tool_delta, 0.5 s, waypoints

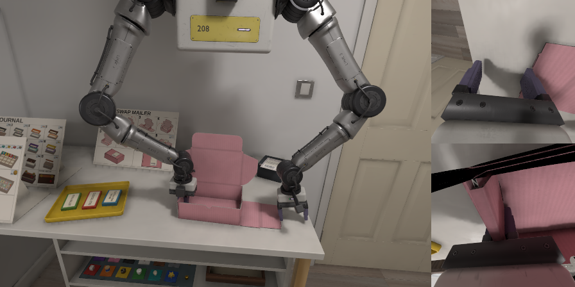R -108 580 803, 0 100 0, 99 0 -15, 9. L 300 579 740, 21 98 -6, -96 21 20, 75. Base. Camera 1401, 1 38 93, 100 -3 0

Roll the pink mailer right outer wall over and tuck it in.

R500499505500500500498 L495505459495512488501 B500500500
